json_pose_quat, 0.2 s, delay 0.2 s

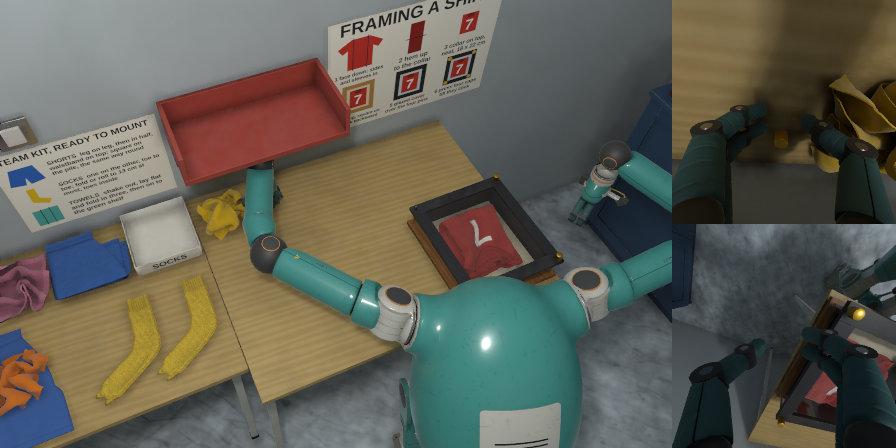R 385 -345 160, -1 1 -100, -69 72 1, 39, tips 0 -29 145, 12 27 146, -12 27 147. L 615 535 24, 19 6 -98, -30 95 0, 38, tips 0 28 145, 12 -27 146, -12 -27 146. Base. Camera -543 450 1491, 58 -7 -81, -11 -99 1
{"right": {"position": [0.385, -0.345, 0.160], "rotation": [0.001, 0.373, -0.928, -0.006], "gripper": 0.039, "thumb": [0.000, -0.029, 0.145], "index": [0.012, 0.027, 0.146], "middle": [-0.012, 0.027, 0.147]}, "left": {"position": [0.615, 0.535, 0.024], "rotation": [0.100, -0.152, 0.983, 0.014], "gripper": 0.038, "thumb": [0.000, 0.028, 0.145], "index": [0.012, -0.027, 0.146], "middle": [-0.012, -0.027, 0.146]}, "base": [0.000, 0.000, 0.000]}

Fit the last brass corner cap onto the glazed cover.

{"right": {"middle": [-0.012, 0.028, 0.147]}, "left": {"position": [0.625, 0.540, 0.022], "rotation": [0.100, -0.152, 0.983, 0.015], "gripper": 0.034, "thumb": [0.000, 0.024, 0.145], "index": [0.012, -0.024, 0.146], "middle": [-0.012, -0.025, 0.146]}}
